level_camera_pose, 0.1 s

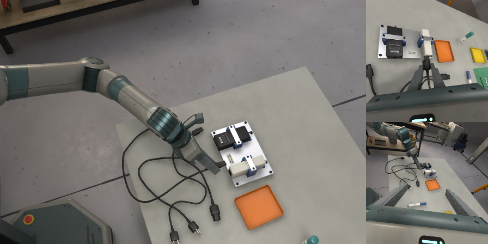R 112 909 87, 18 57 80, 98 -17 -10, 128. L 107 1114 442, 60 77 -20, 31 -46 -83, 25. Camera 1199, 1 88 48, 100 -1 0
R528727272518557580598483490128 L527778361560577480531454417025

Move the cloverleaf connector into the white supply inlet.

L528781356565568467527438426000
